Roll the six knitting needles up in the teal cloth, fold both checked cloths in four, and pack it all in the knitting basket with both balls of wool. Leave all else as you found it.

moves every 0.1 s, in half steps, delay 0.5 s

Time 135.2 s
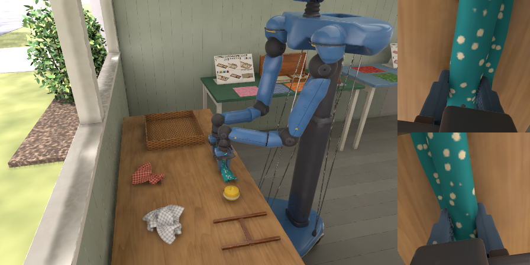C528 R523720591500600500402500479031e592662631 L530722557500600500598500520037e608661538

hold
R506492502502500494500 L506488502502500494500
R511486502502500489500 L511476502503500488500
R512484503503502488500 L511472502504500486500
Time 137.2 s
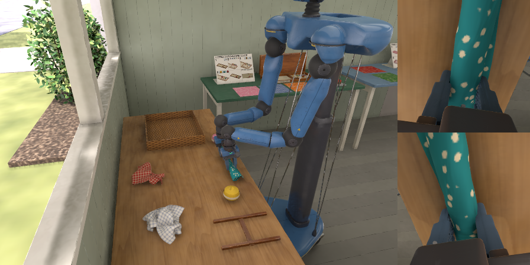C528 R535723594511599502403511480031e597663633 L542723560511599503597489520034e612662538

R520512506497500508500 L518508505498500506500
R512512503 L513508501501500503500
hold
R503508502
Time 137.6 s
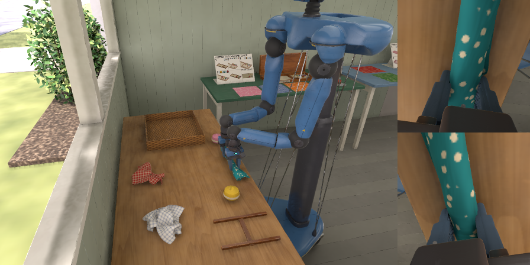C528 R539724594505600501402506480031e603664637 L546724561505600501598495520034e619663536

hold
L503506499
hold
hold
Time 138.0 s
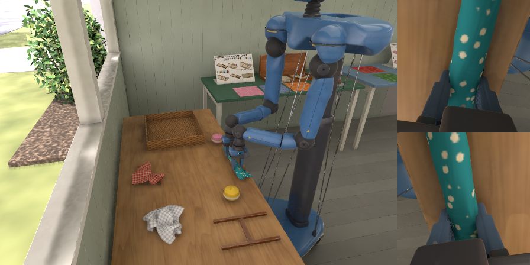C528 R543724595500600499402500479032e608664640 L550724562499600500598501520034e625664534

hold
hold
hold
hold
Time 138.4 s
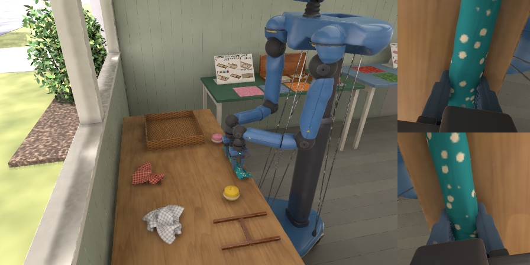C528 R543725595500600500402500480032e609664641 L550725562499600500598501520034e625664534

hold
hold
hold
R502504501 L503502499
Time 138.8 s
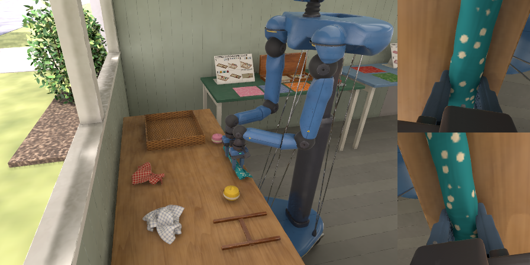C528 R543725595500600500402500480031e609664641 L550725562499600500598501520034e625664534

R502502501502500501535 L503500499501500498532
hold
hold
hold
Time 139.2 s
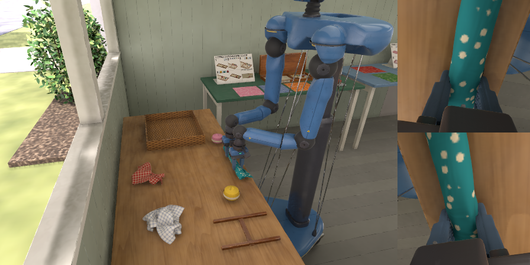C528 R543725595500600500402500480032e609664641 L550725562499600500598501520034e625664534

hold
hold
R500498500 L500498500
R499492502 L498492499
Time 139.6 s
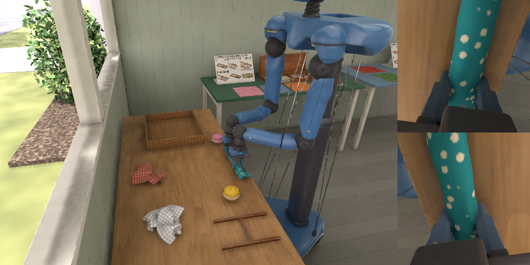C528 R543725595500600500402500479037e609664641 L550725562500600501598500520041e625664534

R498482503 L499484497
R495472504 L498470496
R495462504 L499462494
R497458505 L497458493
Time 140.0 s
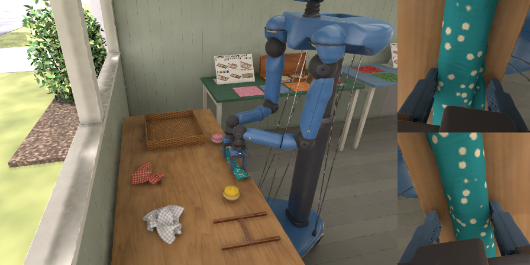C528 R543725595499600500402500479067e609664641 L550725562500600501598500520066e625664534

R497458505 L497458493
R495464504 L499466494
R495474504 L498476496
R499488502 L499486497
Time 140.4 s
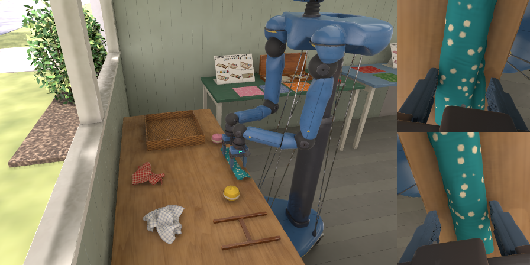C528 R543721596499600500402499480067e609664641 L550721561500600501598500520066e625664534

R500496500
hold
R500500500
hold
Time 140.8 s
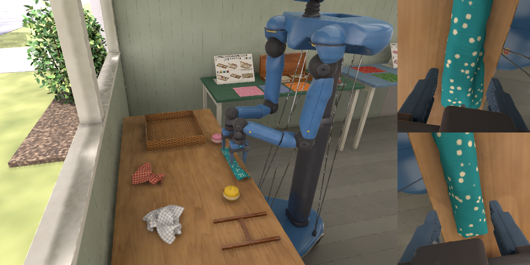C528 R542712597499600500402499479067e608664640 L550712560500600501598500520066e625664534

hold
hold
B504500500
B512500500
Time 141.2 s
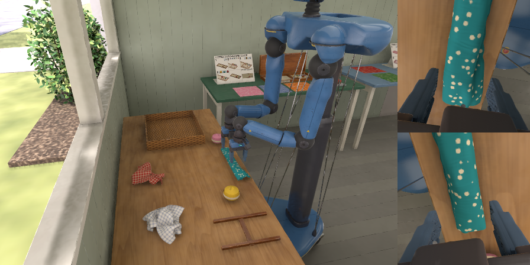C528 R541710597499600500402499479067e608664640 L549710559500600501598500520066e625664534

B520500500
B527500499
B531500499
B534500500
B533500500
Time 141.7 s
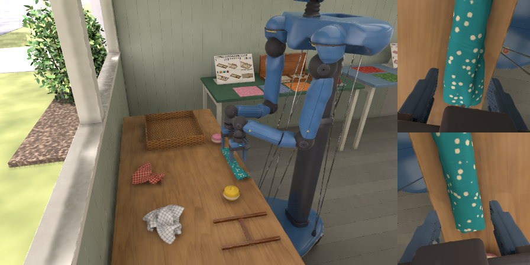C528 R541710597499600500402499480067e607664640 L549710559500600501598500520066e624664534

L502498501 B529500499
B524500499
B517500500
B509500500
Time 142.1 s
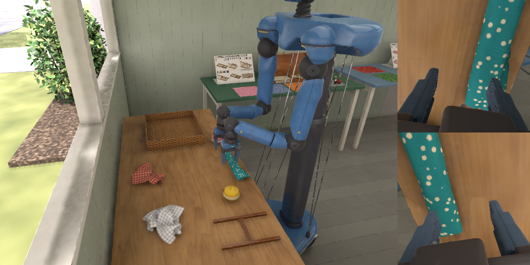C528 R528711594499600500402500480067e597664638 L536710557500600501598500520066e613664532

hold
L504498500499500502500
hold
hold
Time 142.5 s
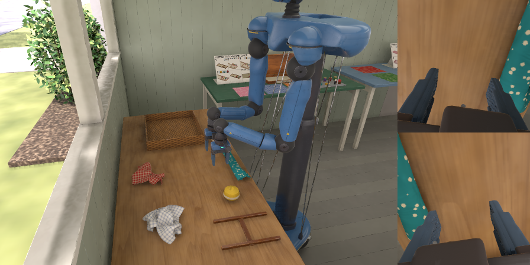C528 R516711592500600500402500480067e584664635 L524710554500600501598499520066e600664529

hold
R496500500500500500497 L494500498500500500497
R482494498499500502500 L482494491499500502500
R466488497498500506500 L466486483498500506500
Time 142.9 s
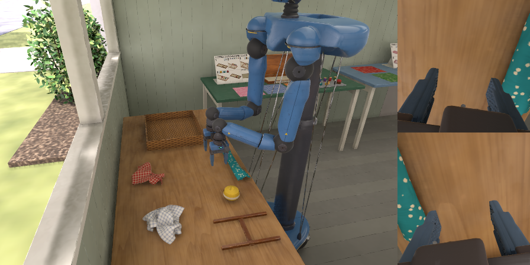C528 R515710592499600500402499480067e582664634 L523710554500600500598500520066e598664529

R452482497499500509500 L448480474499500509497
R437478495498498511497 L433476467498498511500
R427476496497498512497 L421474463497498512497
R423476493499500513497 L418476461496498514500
